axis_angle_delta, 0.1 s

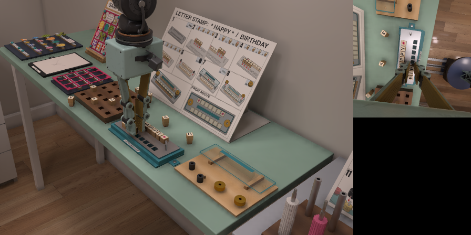R 778 -212 56, 0 0 -100, -100 1 0, 16. Camera 269 -940 615, 57 64 -52, 76 -65 4

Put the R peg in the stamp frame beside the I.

position: 0.0 0.0 -0.4; rotation: -0.20 -0.98 0.02 0.1; gripper: 1.1
